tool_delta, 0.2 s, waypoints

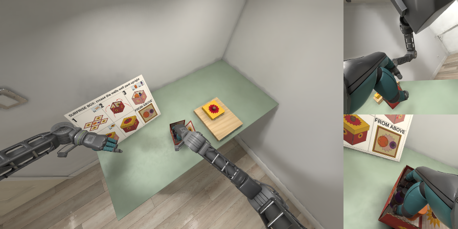R 28 697 221, -16 99 -3, -29 -2 96, 32, tips 15 24 124, 24 71 125, 6 70 125, -11 42 61. L -257 552 101, 60 79 -14, -77 62 14, 20, tips 15 -23 124, 15 -72 126, 6 -43 74, -10 -41 66. Base. Head 0 62. Camera 734, 0 88 47, 100 0 0

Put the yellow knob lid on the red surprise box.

R504501473500500500502t499499501i500500500m500501501r501499504 L500500500500500500501t500500501i500500500r500500500 B500500500 E501500
